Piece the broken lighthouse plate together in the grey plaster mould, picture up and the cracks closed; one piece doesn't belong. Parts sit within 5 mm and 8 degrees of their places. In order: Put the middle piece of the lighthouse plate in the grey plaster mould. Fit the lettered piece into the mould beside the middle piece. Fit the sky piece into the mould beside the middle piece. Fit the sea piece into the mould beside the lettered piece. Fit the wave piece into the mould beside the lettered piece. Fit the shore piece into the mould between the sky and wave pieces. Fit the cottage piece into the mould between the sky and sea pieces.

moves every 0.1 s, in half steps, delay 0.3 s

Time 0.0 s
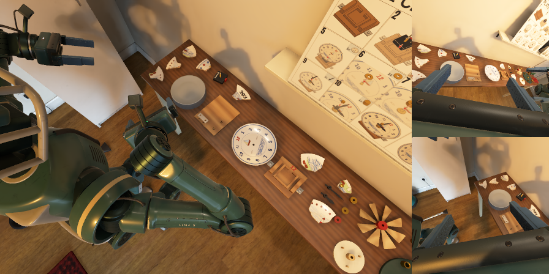C568 R452627324473560576588483544110e508651256 L406618371588542522537467413110e304634392

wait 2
L504496505499498497500
L508490513498496492500
L513482521499494487500
L516474530498492482500e492502497
L518468538498490477500e489500495
L517460546500488471500e487502494
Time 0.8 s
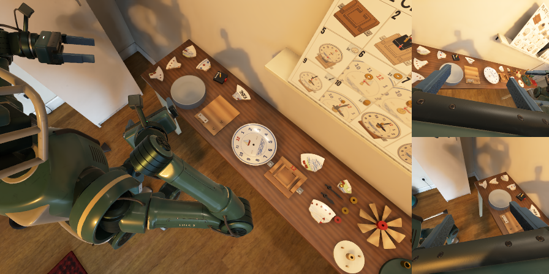C568 R452627324473560576588483544110e508651256 L407616372589538523537465414110e304634392

L517456550501488469500e486504495
L517452557504488466500e486506495
L513452559506490463500e486508493
L510454557509492462500e488508492
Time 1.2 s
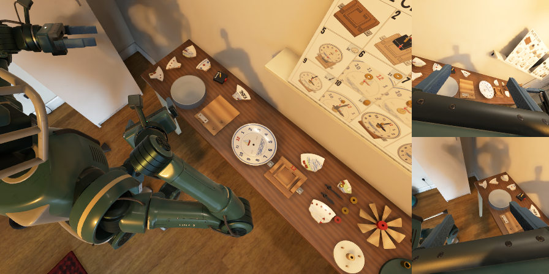C568 R452627324473560576588483544110e508651256 L411609381593522530537459417110e302635392

L505454557512494465500e484504492
L502458550517496468500e486506493
L500468543522500471500e484508492
L500482536524504475500e484510492
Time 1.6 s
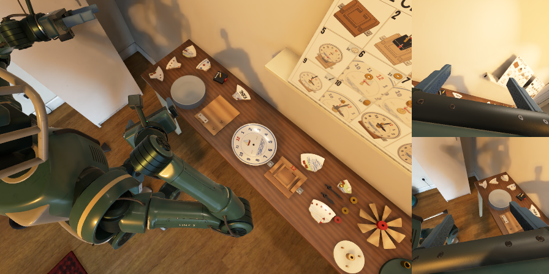C568 R452627324473560576588483544110e508651256 L413599393593497536531454417110e299636390

L499496526527508482500e482510490
L500514517527512492500e481508489
L503534509529516500500e481508489
L506554506529518510500e481508489
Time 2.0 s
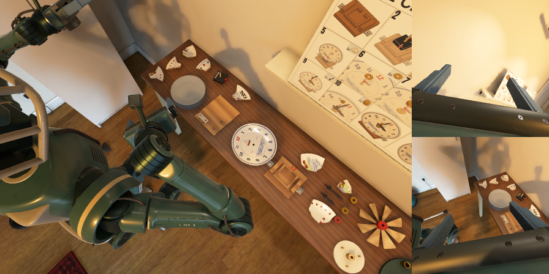C568 R452627324473560576588483544110e508651256 L413593402591474533522462410110e296637389

L505580503528518519500e482508490
Re500500500 L503598502525518527500e482506488
L501616503523518535500e482504488
L493630507518518541500e482502488
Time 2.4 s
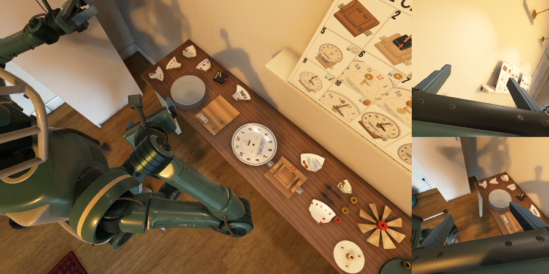C568 R452627324473560576588483544110e508651256 L414601404594471516511482402110e292639386

L483638510513516545500e482500488
L474644514511512548500e485504487
L466644515509508552500e488504489
L458638520505504549500
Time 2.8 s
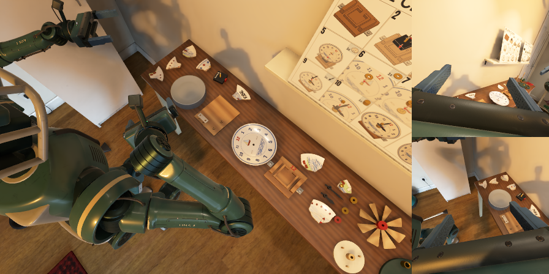C568 R452627324473560576588483544110e508651256 L413626405600495501501498400110e289640384

L451628520504504548500
L448614520501502544500
L449598519502500540500
L453582516501498534500
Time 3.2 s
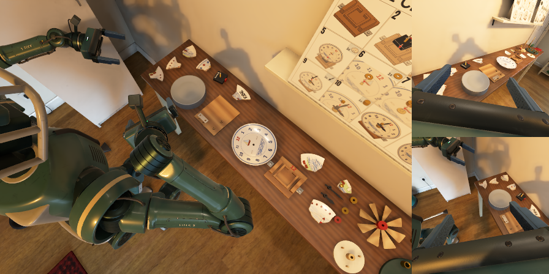C568 R452627324473560576588483544110e508651256 L406655408595530496496501400110e285641381

L458566512500498529500
L467548509500498522500
L478532507501498513500
L489514505500500507500
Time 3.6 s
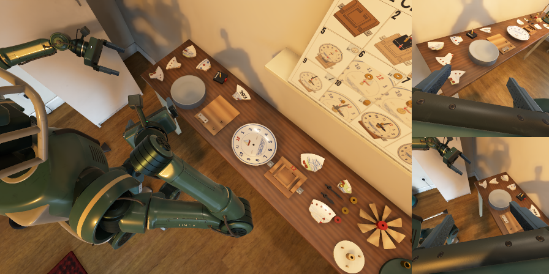C568 R452627324473560576588483544110e508651256 L395675412584554497496500400110e284641380

L496504502501500503500
hold
hold
hold
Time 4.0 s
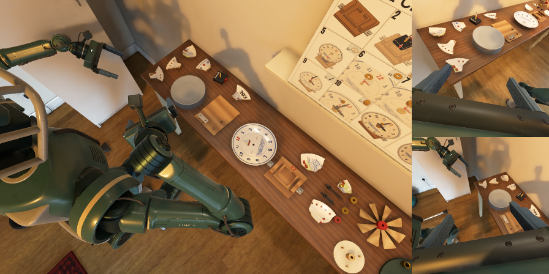C568 R452627324473560576588483544110e508651256 L391681413579562497496500400110e283641379

B502498500
B509493500
B519486499
B529478499
B537472498
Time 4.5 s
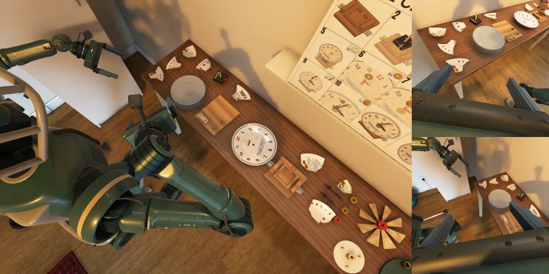C568 R452626324474560576588483544110e508651256 L392681413579561497497500400110e283641379

B542468498
B545466498
B546466498
B543468498
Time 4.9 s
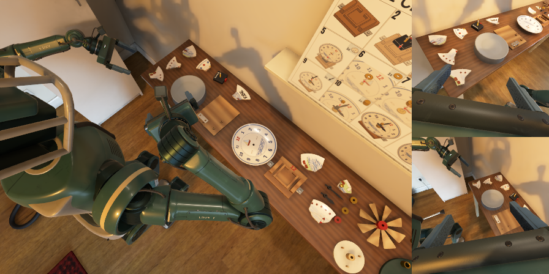C568 R467626329474560576588483544110e521651261 L407681418579561497496500400110e296641384

B538471498
B530476499
B522483499
B512491500
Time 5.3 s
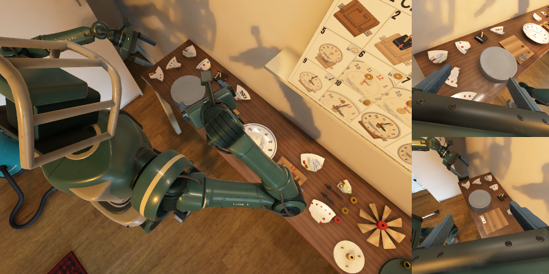C568 R489627337474560576588483543110e542651268 L430681427579562497496500400110e319641394

hold
hold
hold
hold
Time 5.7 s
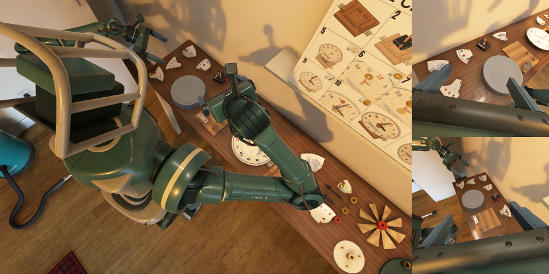C568 R499627341474560576589483543110e554651272 L440681430579562496495500400110e331641398

hold
hold
hold
R513504499498502499460 L490498500501500503500
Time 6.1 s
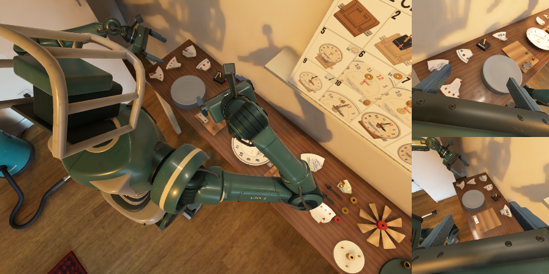C568 R498627340474560576588483543110e554651272 L439681430579562496495500400110e330641398

R527512496497506501460 L476498500501500506500
R548522489496510502460 L454494500500500510500
R568534481494512501464e482552452 L433490498501500513500
R583548467493514500500e473588472 L415488498502500516500
R592560453493516500500e460606488 L403488497500500517500
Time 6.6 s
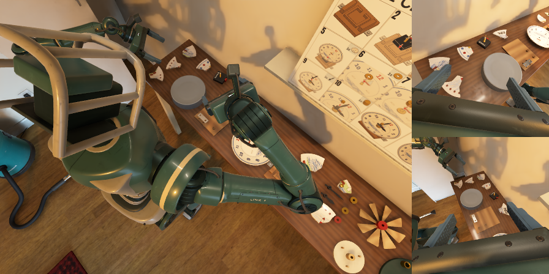C568 R502628340476560576590484541095e554652270 L436681430577564497495500400110e329641397

R597568445492516502500e450606481 L409488499499500516500
R600570445492518502500e443584449 L423490499500500514500
R600572445492518502500e438558420 L450492500500500510500
R599574443492516502500e437536407 L468496500500500507500
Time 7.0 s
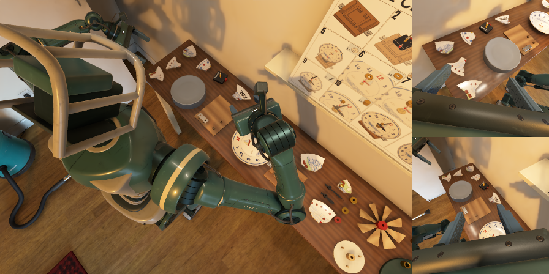C568 R520638332483563575593486533064e548668263 L418678429570572497496500400110e321639388

R599574443492516502500e438520405 L486500500499500504500
R599574446492516502500e442502410 L494500501501500503500
R601572447493516500500e451490423
R604572447493516500500e463496448
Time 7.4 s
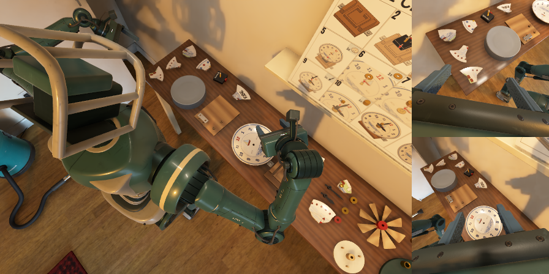C568 R540653321490567574597490522064e535682249 L408677429565576497496500400110e317639382

R602572449492516502500e475504476
R601572450493516503500
R601574450493516503500
R601574450493516503500
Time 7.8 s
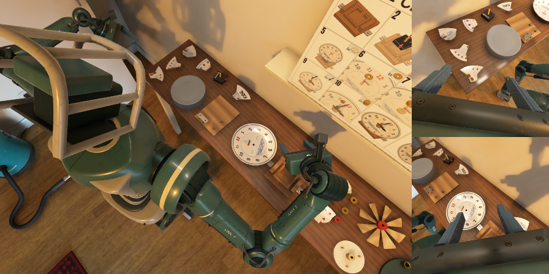C568 R561668310497571571599491512064e525682234 L408677429564577497496500400110e316639382

R603574451493514503500
R602576453493514503500
R601576455493516503500
R601576455493516503500
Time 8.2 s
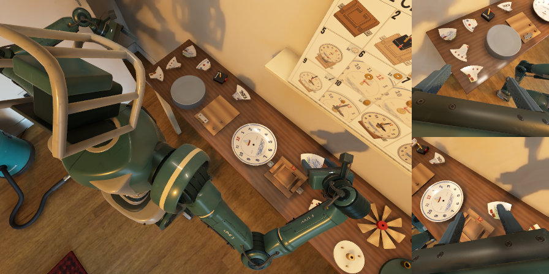C568 R582683300503574568600495502064e524682233 L408677429564577497496500400110e316639382

R600576456493516503500
R598578458493516503500
R586572466495516504500
R571562473495514504500
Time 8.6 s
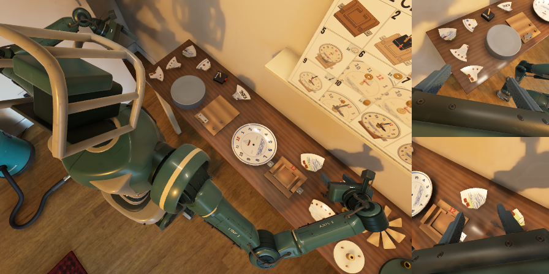C568 R603698290507577564600497492064e529678234 L408677429564577497496500400110e316639382

R550550483494512501500
R532536492496510499500
R514520500
hold
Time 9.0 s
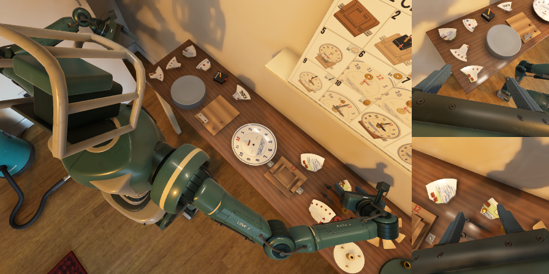C568 R620712283511579560598500482064e538672241 L408677429564577497496500400110e316639382

hold
hold
R504514508
R506528516
R508532520501502503500
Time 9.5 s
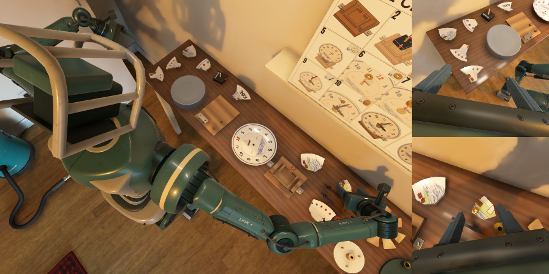C568 R622716283513580559598500479064e540671244 L408677429564577497496500400110e316639382

R508528517
R506520509
R502514501
R500506500
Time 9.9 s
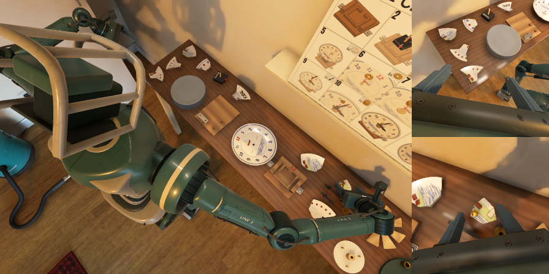C568 R623720286513580559598500479064e541672248 L408677429564577497496500400110e316639382

hold
hold
R500500500500500500484
hold
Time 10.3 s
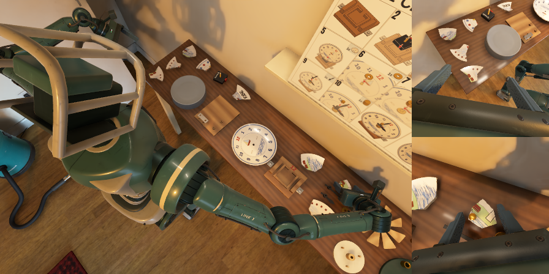C568 R624724287513580559598501478064e542672251 L408677429564577497496500400110e316639382

hold
hold
hold
R502500508500500500495
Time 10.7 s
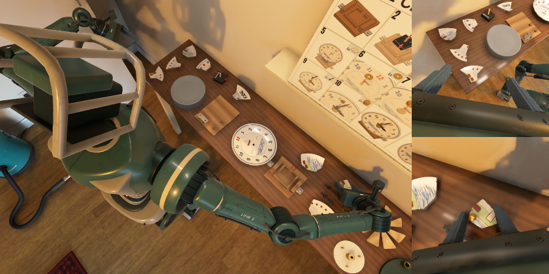C568 R624724287513580559598500478052e542672250 L408677429564577497496500400110e316639382

R503498517
R505500525
R505500528
R505500528
R506498526
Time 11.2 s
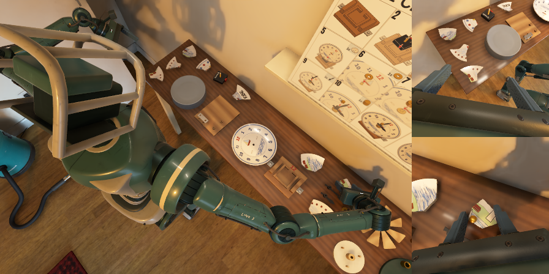C568 R624723288513580559598501478052e542672251 L408677429564577497496500400110e316639382

R507494519
R504486512
R501476506
R499468502e498500492
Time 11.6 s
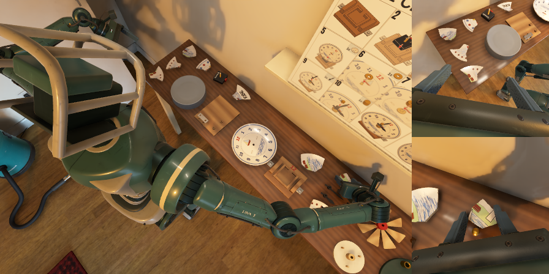C568 R625723294513580559598501478052e544672255 L408677429564577497496500400110e316639382

R497468501
R491472506
R476464518
R454454532500498500500
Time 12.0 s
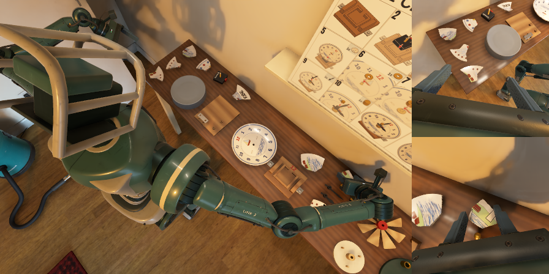C568 R626719296513580558598500478052e544672254 L408677429564577497496500400110e316639382

R430446547e465520452
R409446559502496501500e461526457
R399452567502494501500e464528468
R397456570502492501500e471524478
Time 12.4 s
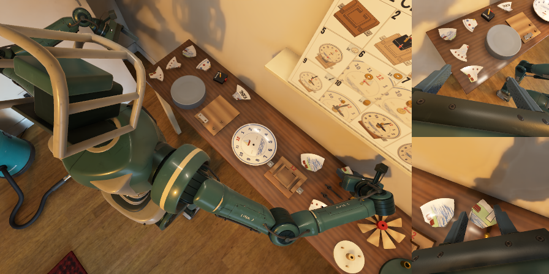C568 R621711299513580558598500478052e541673248 L408677429564577497496500400110e317639382

R396460572e477520487
R396464572502494501500e485518494
R397466573502494501500e492512502
R395468576502492501500e498508506
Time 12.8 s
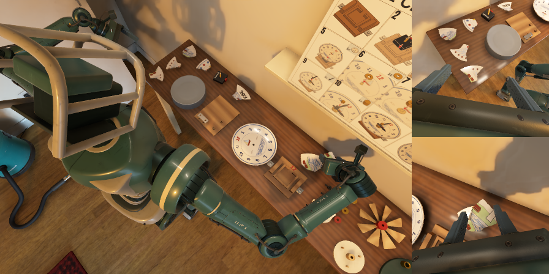C568 R601701312511580559598500481052e534678241 L408677429564577497496500400110e317639382

R396472575502492501500e507502512
R395474576502492501500e512500518
R398474576502494501500e521494526
R397476580500494500500e529490536
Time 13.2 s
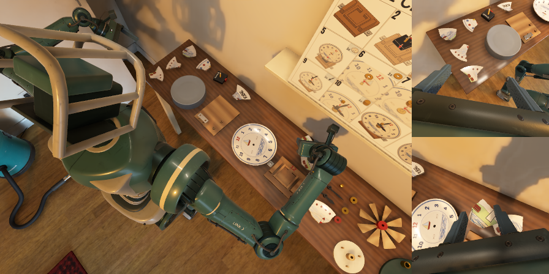C568 R579694327509580559599500485052e531681240 L408677429564577497496500400110e317639382

R399480579500494500500e532492548
R399482579502492501500e530500563
R396484579502492501500e524512582
R396484579502494501500e515524599
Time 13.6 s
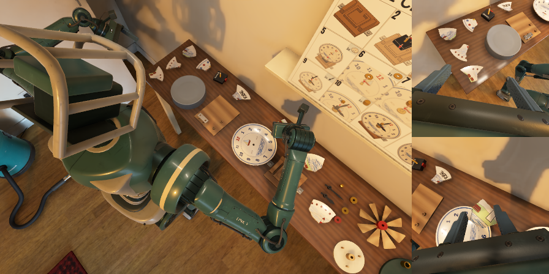C568 R557689342506580559599501489052e535680245 L408677429564577497496500400110e317639382

R395488576502494501500e505530610
R394490575502494501500e495530618
R395492574500494500500e486526621
R393494573500494500500e474522620
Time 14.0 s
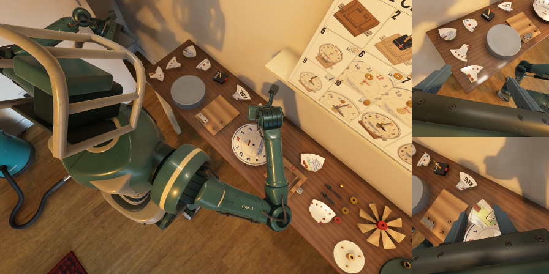C568 R536686358503580560600501494052e540682262 L408677429564577497496500400110e317639382

R390500570500492500500e464520613
R388504569502492501500e467504606
R390508566502494501500e471492596
R389512565502494501500e472484592
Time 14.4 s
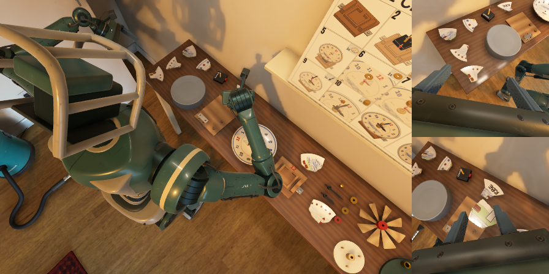C568 R514684373501580560600501498052e537687287 L408677429564577497496500400110e317639382

R388520562502492501500e465484585
R390530559501492503500
R396546558499492502500
R406560553500492500500
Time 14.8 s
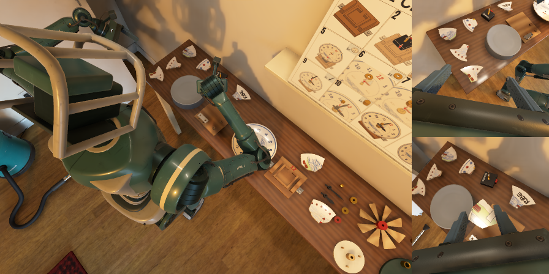C568 R490686388498580560600501502052e531687308 L408677429564577497496500400110e317639382

R430568539502494501500
R454570525501496503500
R479558513501496503500
R494540506
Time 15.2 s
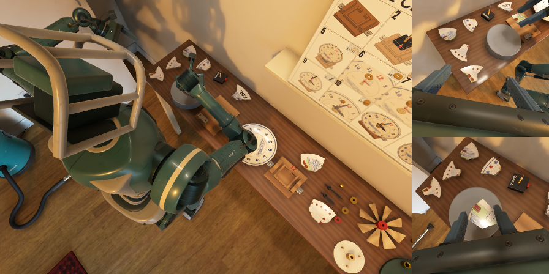C568 R469695400495580560600501508052e519687321 L408677429564577497496500400110e317639382

R499522502
hold
hold
hold
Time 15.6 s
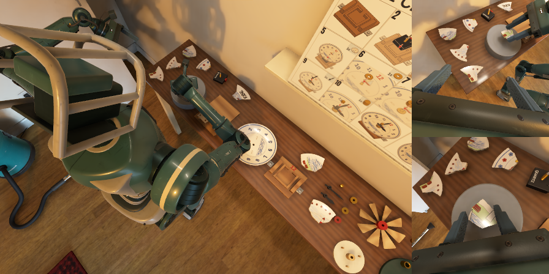C568 R462706403492580560599502511052e515692320 L408677429564577497496500400110e317639382

R503516499
R503532499
R500538500
R500532500500498500500
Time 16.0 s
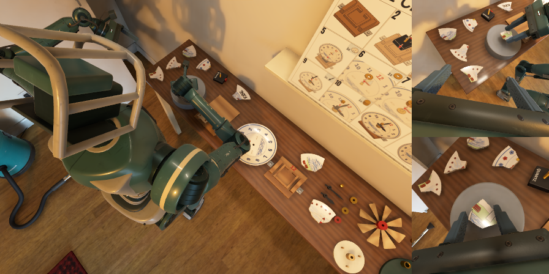C568 R462708403492580560599502511052e515692320 L408677429564577497496500400110e316639382

R500524500
R500514500
hold
R500502500
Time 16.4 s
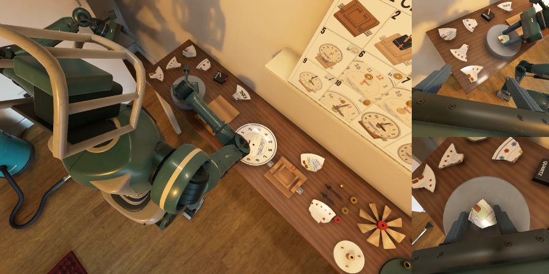C568 R463715403492580560599502511052e515694317 L408677429564577497496500400110e316639382

hold
hold
R500502500497500501510
R500502500497500501507
hold
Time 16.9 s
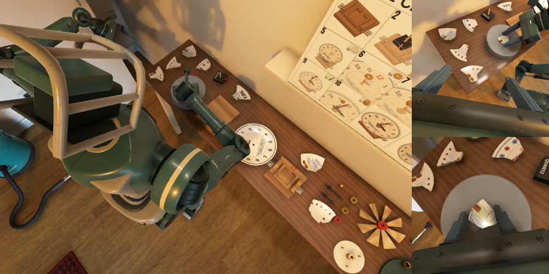C568 R462716403492580560599502511052e515695317 L408677429564577497496500400110e316639382

hold
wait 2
R502488501500502500530
R504472501
R509444501
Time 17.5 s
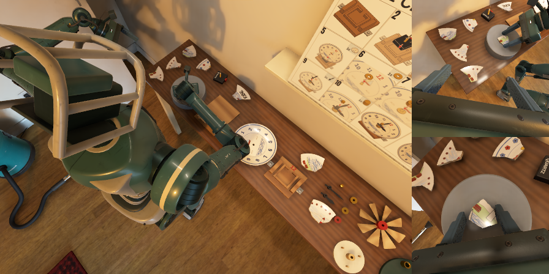C568 R462716403491580559599502512058e515694317 L408677429564577497496500400110e316639382

R518426498500506500500
R534422496497524501500
R549434495494546501500e513456535
R558450493493558500500e524438540
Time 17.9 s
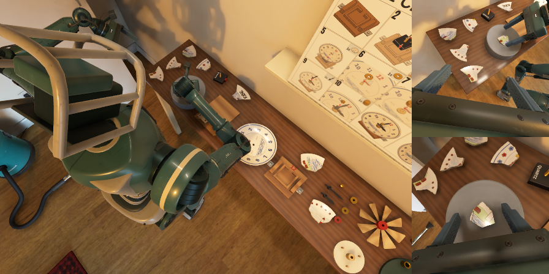C568 R464708403492580559599502510085e515693319 L408677429564577497496500400110e317639382

R561462493491564499500e528428541
R562476491490566500500e524430536
R560482490492568502500e522430532
R560490490492568504500e519434525
